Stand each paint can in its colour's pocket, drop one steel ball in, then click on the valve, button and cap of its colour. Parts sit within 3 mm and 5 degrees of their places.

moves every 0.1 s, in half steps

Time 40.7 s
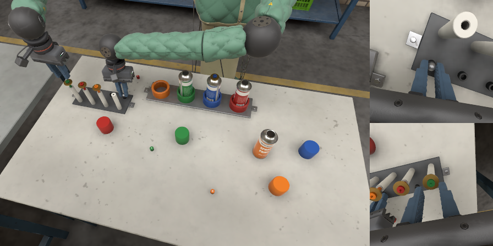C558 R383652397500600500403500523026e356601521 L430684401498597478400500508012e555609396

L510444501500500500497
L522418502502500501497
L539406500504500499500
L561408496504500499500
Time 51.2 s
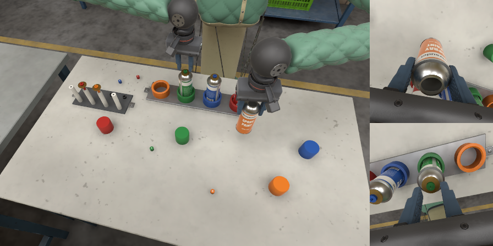C558 R495648401500600500403500523030e381582453 L543644351500600500400500508053e664596394

R467460506498500501500 L420454565
R436480507496500501500 L417452567
R408502512494500500500e447528581 L416452566e427476480
R391520514493500502500e443534594 L417454567e424474481
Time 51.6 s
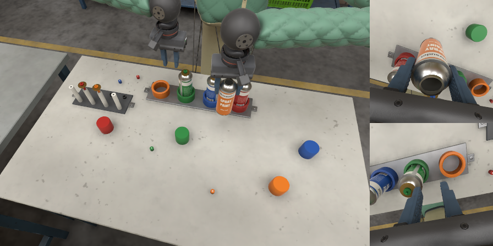C558 R480645403500600496403501523030e373584466 L526634364500600500400500508053e651591390

R389528513493500502500e448536598 L417454567e422474483
R391532512493500502500e455542597 L420456563
R390532509493500502500e460542599 L420454565
R389532511493500502500e467542599 L417458567
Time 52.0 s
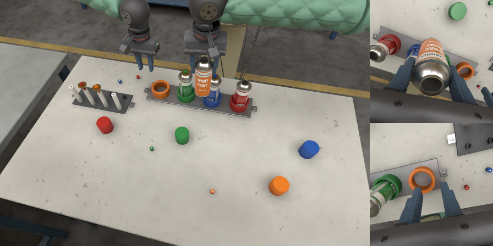C558 R456652405499600492403501523030e362591488 L508625377500600500400500508053e636584387

R393530512493500502500e471536598 L417464567
R391532512493500502500 L415472568
R391532512493500502500 L415482568500500500500
R391532512495500505500 L414494570
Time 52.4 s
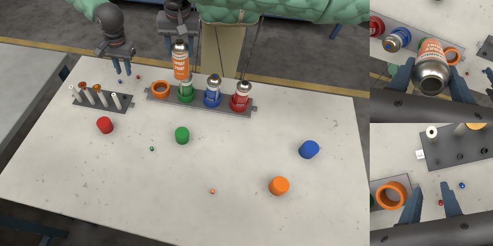C558 R433660407498599487403501523030e357599510 L490621391500600500400500508053e618579386

R389530511493500504500 L414508570
R389530511493500502500 L420532565
R391530512493500502500 L430556558
R389532511493500502500 L444580547
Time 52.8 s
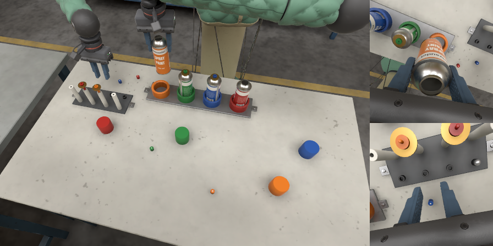C558 R410667409496598483403500523030e356605529 L473630404500600500400500508053e600581386

R394530510493500502500 L462590531
R402528510493500502500 L480590519
R412524509495502503500 L491582512
R436516507495502503500 L498562506
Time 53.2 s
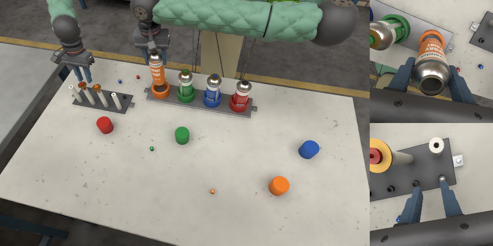C558 R390673410495598479403500523030e356607542 L469648407500600500400500508053e594591385

R462508504e502508509 L501540504
R484500504 L501518502e487512501
R497496503e500502492
Re501502488
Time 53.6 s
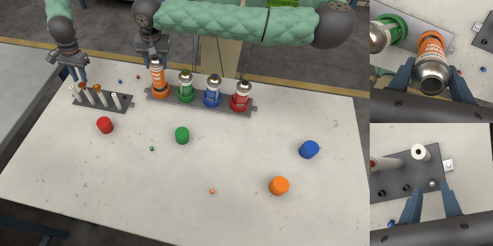C558 R386674411495597478403500523030e357608545 L469652407500600500400500508053e593593385

hold
hold
hold
R504510501 L504512501
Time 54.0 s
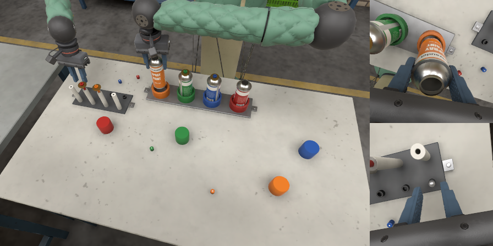C558 R386674411495597478403500523030e357609545 L469652407500600500400500508053e593593385

R504522501 L503530503
R504538501 L503546503
R503546503 L501548502
R503540503 L502544501
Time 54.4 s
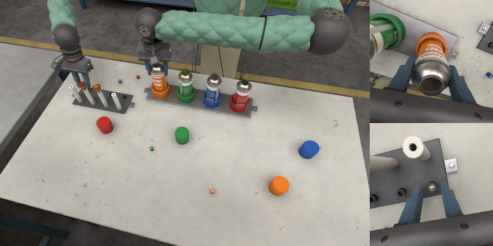C558 R386683411495597478403500524030e356609544 L469662407500600500400500508053e593598385

R501524502 L502532501
R502508501500498500500 L503516503
hold
hold
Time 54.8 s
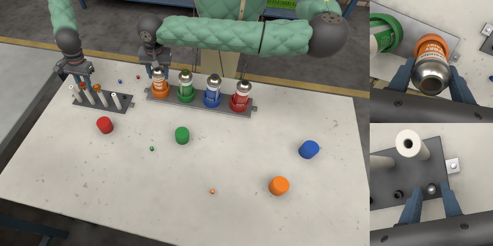C558 R386685411495597478403500523030e356608543 L469665407500600500400500508053e593601385

hold
R501496502500500500479 L501500502500500500523
hold
hold
hold
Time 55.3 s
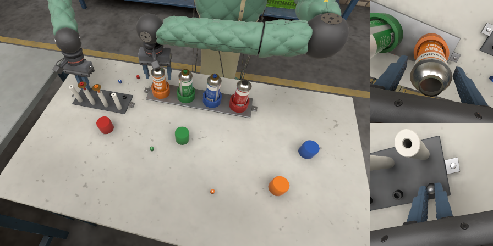C558 R386685411495597478403500523013e356608543 L469666407500600500400500508076e593601385

hold
hold
L504486501
L504470501
L502446501
